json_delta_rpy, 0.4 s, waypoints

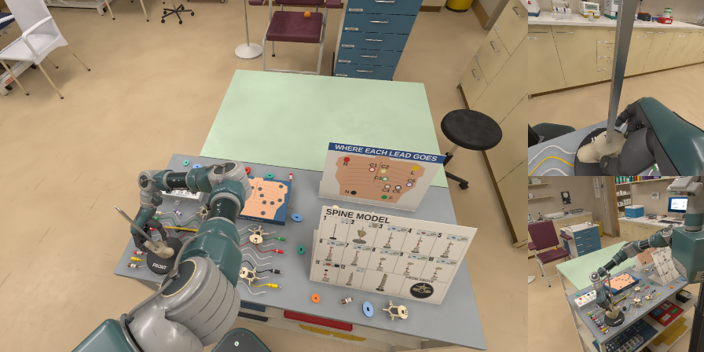R 456 -163 109, -48 11 -87, 21 98 1, 33, tips 15 14 124, 15 79 125, 6 44 74, -10 40 66, -21 39 59. Base. Camera -78 -188 969, 41 -41 -82, -74 -67 -5

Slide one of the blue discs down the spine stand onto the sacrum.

{"arm": {"position": {"x": 54.3, "y": -10.6, "z": 35.1}, "rotation": {"roll": 0.0, "pitch": 0.1, "yaw": 0.0}, "grip": 0.35, "thumb": {"thumb_x": 0.1, "thumb_y": -0.4, "thumb_z": 0.0}, "index": {"index_x": 0.0, "index_y": 0.1, "index_z": 0.0}, "middle": {"middle_x": 0.0, "middle_y": 0.0, "middle_z": 0.1}, "ring": {"ring_x": 0.0, "ring_y": 0.1, "ring_z": -0.8}, "little": {"little_x": -0.1, "little_y": 0.2, "little_z": -0.6}}}
